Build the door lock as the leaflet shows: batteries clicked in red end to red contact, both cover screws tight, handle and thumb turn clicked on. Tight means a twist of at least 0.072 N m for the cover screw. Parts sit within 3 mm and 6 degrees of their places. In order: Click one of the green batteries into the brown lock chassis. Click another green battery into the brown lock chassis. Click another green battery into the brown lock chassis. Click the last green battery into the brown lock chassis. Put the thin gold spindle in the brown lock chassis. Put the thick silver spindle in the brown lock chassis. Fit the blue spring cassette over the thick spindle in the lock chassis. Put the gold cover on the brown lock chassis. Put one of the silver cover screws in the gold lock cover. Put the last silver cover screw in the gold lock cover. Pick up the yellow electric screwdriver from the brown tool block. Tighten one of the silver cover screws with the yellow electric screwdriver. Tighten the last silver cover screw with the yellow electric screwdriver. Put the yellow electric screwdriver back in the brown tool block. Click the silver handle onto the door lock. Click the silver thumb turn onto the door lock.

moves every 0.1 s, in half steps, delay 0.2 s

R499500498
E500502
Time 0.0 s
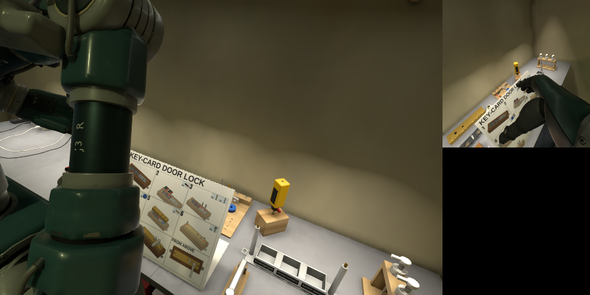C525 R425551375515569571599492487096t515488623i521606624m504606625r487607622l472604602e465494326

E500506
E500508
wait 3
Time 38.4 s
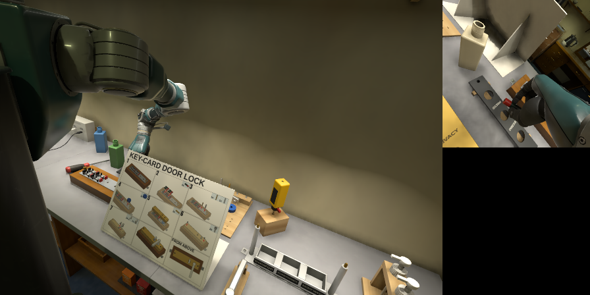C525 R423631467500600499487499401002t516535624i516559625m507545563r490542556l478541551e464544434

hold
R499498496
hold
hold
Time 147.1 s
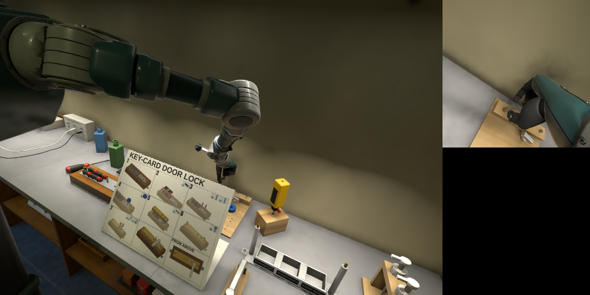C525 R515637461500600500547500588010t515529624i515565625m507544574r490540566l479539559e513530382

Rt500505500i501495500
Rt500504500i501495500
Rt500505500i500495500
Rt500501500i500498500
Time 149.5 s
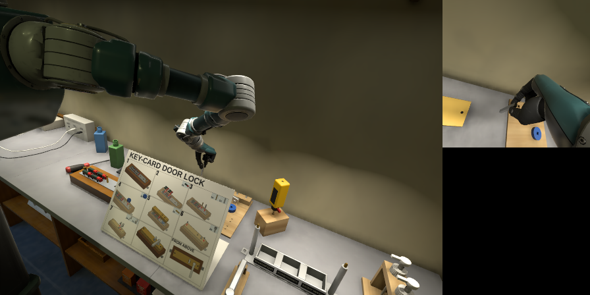C525 R487621463501600500577499564000t515538624i517556626m507545563r490543556l478542551e508529393

R401496487499536498500
R402496484499536498500
R403498482499536498500e438532559
R403500482500536500500e434530557
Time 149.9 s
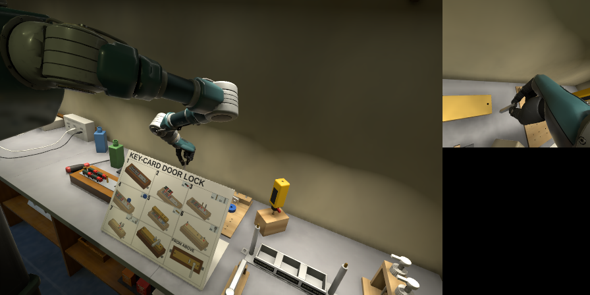C525 R466620461501600500592499539000t515538624i517556626m507545563r490543556l478542550e498537406

R403500482502536499500e428522558
R403500482501538497500e421504565
R404500481501538497500t502510497e415490567
R405502478500536500500e415484560
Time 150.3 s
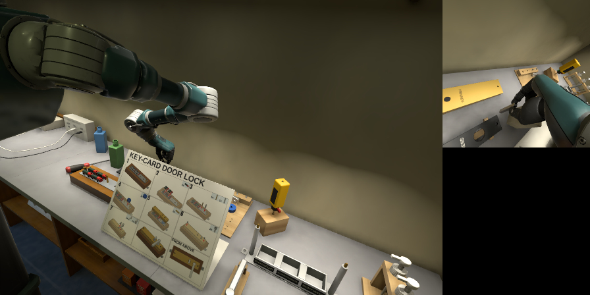C525 R448620458502600500599498516000t515538624i517556626m507545563r490543556l478542550e486541415

R407504474500536500500e414484551
R410506470502536499500e411488543
R411508465502538499500e418504529
R413510461502538499500
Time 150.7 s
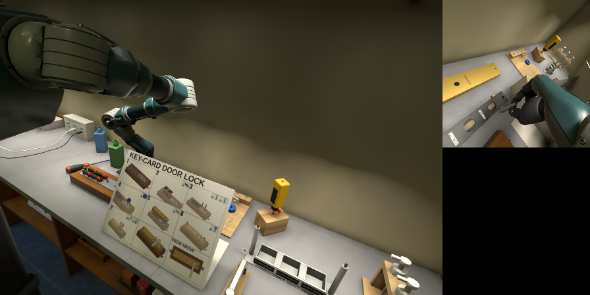C525 R427621453503600499599497488000t515538624i517556625m507545563r490543556l478542550e467539429

R419512459500534500500
R429512463500530500500
R444510472500524500500e455518500
R461506480500516500500e464498507
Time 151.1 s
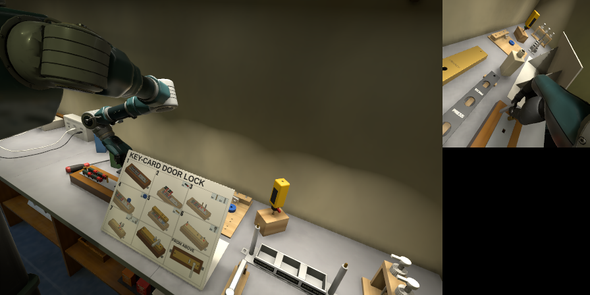C525 R409623445504600499592496462000t515538624i517556625m507545563r490543556l478542550e451543432

R478504488500508500500e480492506
hold
hold
hold
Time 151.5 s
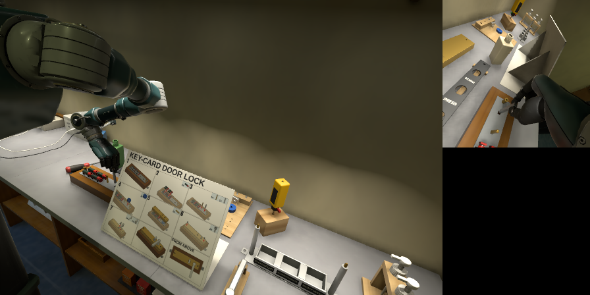C525 R400625441504600498586495450000t515538624i517556625m507545563r490543556l478542550e444544433

R499498498
R499500498
R499504498500502500500
R501510497
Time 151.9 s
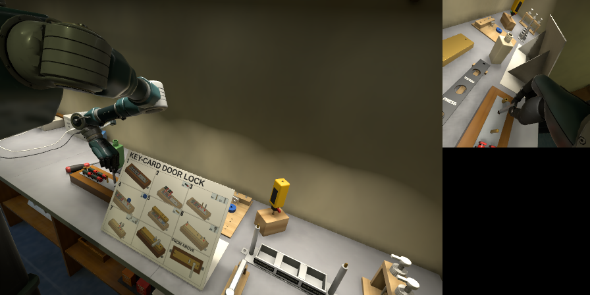C525 R400625441504600498586496450000t515538624i517556625m507545563r490543556l478542550e444544433

R500512496499504503500
R500510496
R501510497t503511496
R499510498
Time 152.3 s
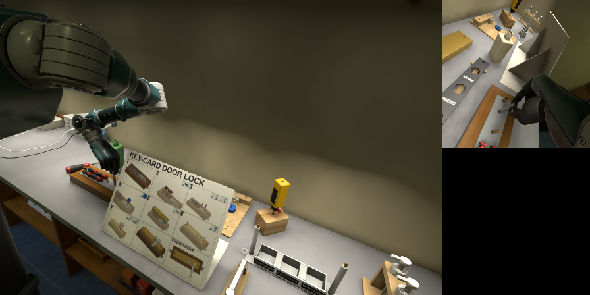C525 R400627440503600498585496448000t515538624i517556625m507545563r490543556l478542550e444545432

R497510499
R499510498
R499512498
R499512498
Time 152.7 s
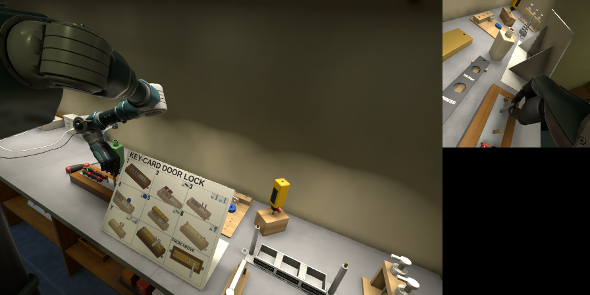C525 R400630440503600498585496448000t516538624i517556626m507545563r490543556l478542550e444547432

R499510498
R498510497
R496510498
R497510499
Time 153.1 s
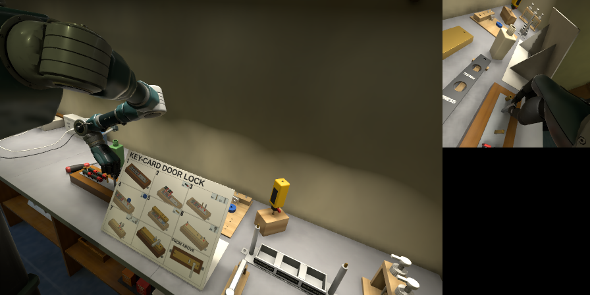C525 R401632440503600498585496448000t516538624i517556626m507545563r490543556l478542550e443548431

R499510498t501510497i501489496
R499510498
R499510498
R499508498
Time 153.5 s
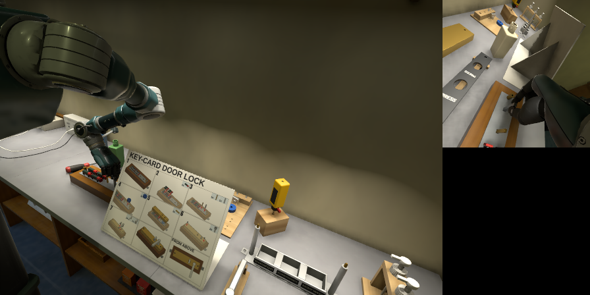C525 R400635440503600498585496448000t516538624i516556625m507545563r490543556l478542550e442549431

hold
R499500498
hold
Rt501509497i502491497
Rt500504499i500496499
Rt500499500i500501500
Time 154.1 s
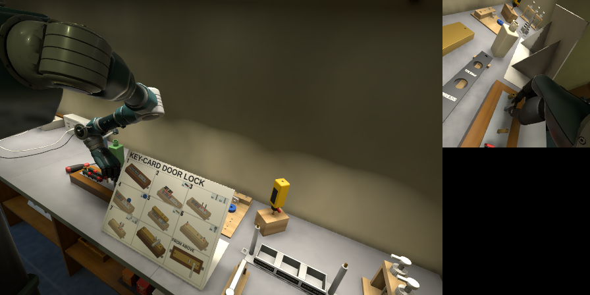C525 R400636440503600498585497448000t516536624i516557626m507545563r490543556l478542550e442550431

hold
Rt500498500i500502500
Rt500498500
Rt500496500i499505500m500500501r500500501
Rt500495500i499505500m500501504r500497503l500499501
Rm500500505r500498506l501498505
Rt500498500m500499508r500499504l501497505
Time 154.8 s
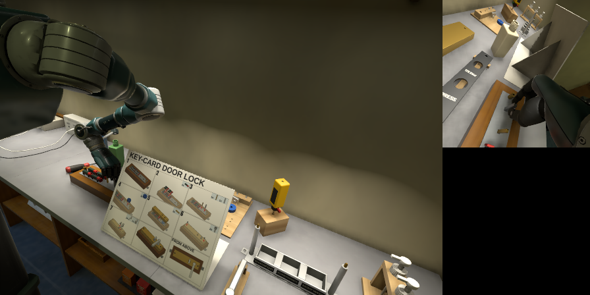C525 R400636440503600498585496448006t515532624i515561626m507545564r490542557l478542551e442550431

R499498498r500500506l501499506
R499480498499500498500m500500502
R497458499m499500502r500500504
R497438499l500500502
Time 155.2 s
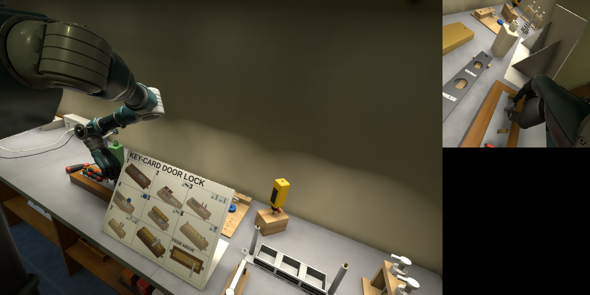C525 R400636440503600498585496448008t515530624i515563626m507544572r490540563l479539557e442550431

R497426499500502500500
R497422499499506498500m500500502e510450520
R496422498500512496500t500499500i500501500e504440521
R496434498499520491500t500494500i500507500e495446518
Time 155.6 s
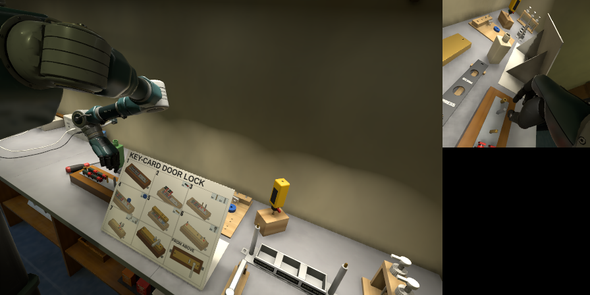C525 R400621441503600497585496447008t515530624i515563626m506544573r490540566l479539559e445544433

R496448498501528487500t500488500i500512500e490456514
R494458499503534486500t500484500i500516500e489468509
R496460500503534486500e493470507
R497460499505534485500e491464508
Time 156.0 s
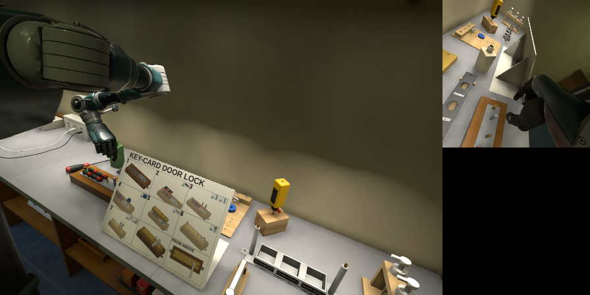C525 R400607440511599497572490431025t515519625i515575626m506544575r490540566l478539559e444530437

R496460498506534487500e493468507
R496458498506534487500e502474503
R496458498507534486500
R496460498507534486500
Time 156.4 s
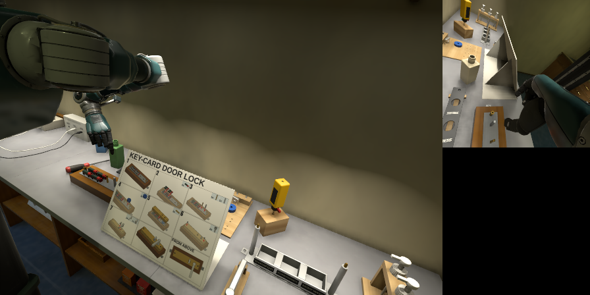C525 R400599440519598497553487416035t515513624i515581626m506544575r490540566l478539559e443525439

R497460499509532487500
R497460499510532486500
R496460498510532486500
R505460497510532486500
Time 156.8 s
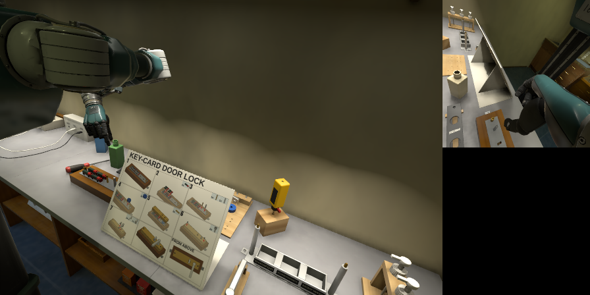C525 R400590441529596497529488405035t515512624i515581626m506544575r490540566l478539559e445520439

R514460496513532487500
R540462496513530487500
R569466493510526489500
R592476491507518493500e580460477
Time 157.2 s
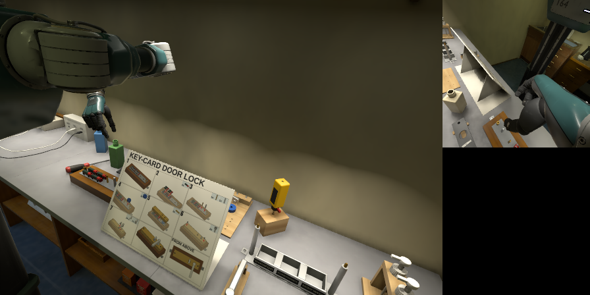C525 R403581440538593497505495400035t515512624i515581626m506544575r490540566l478539559e449514439

R599488491504510495500e577454472
R568494492e551470479
R523498495e515486493
Re500500500
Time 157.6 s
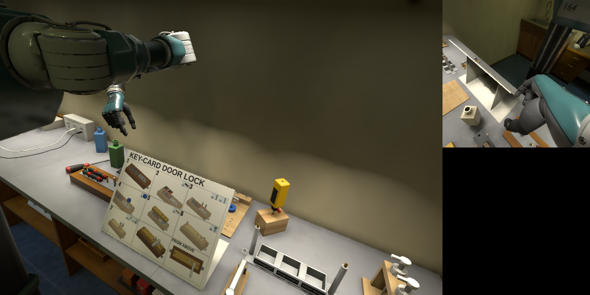C525 R423577439542591497493500400035t515512624i515581626m506544575r490540566l478539559e465505434

hold
hold
hold
hold
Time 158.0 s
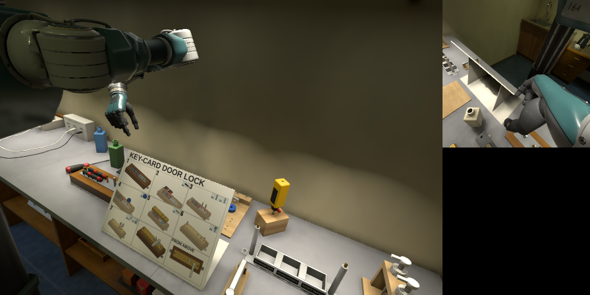C525 R423577439542591497493500400035t515512624i515581626m506544575r490540566l478539559e467504433

R543498496
R586498493
R607500489
R607500489
